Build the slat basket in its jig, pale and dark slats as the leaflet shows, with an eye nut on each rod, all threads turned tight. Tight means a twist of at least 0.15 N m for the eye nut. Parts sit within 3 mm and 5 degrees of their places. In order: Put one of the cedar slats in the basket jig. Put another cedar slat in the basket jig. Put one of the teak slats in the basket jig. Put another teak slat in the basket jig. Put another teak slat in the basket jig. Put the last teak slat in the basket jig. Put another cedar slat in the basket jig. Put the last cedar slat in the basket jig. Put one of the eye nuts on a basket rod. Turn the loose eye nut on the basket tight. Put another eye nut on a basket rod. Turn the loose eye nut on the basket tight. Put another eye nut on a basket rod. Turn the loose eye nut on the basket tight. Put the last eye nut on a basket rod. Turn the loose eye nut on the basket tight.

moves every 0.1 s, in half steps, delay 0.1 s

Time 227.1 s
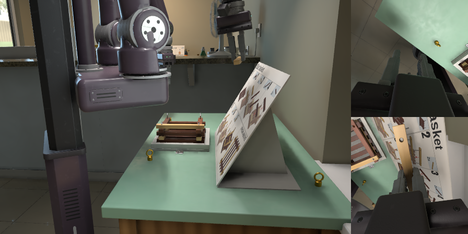C514 R542518472512599498593488465014e490418443 L488545574500600499535499406036e465428548

R438546546507536515500
R444542543507536515500
R449540538505536513500
R456536534504536509500
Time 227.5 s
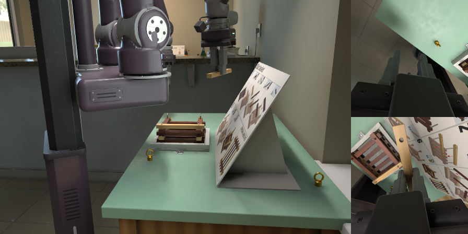C514 R531527481503600499582497443014e493420448 L488545574500600499535499406036e465428548

R464532530503536503500
R467530527502536502500
R465530528502536502500
R465530528502536502500
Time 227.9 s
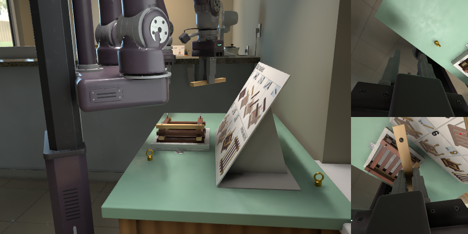C514 R523534487500600499564499423014e495423454 L488545574500600499535499406036e465428548

R467530527502536502500
R467532526502534502500
R469532527502534500500
R467534527502536500500
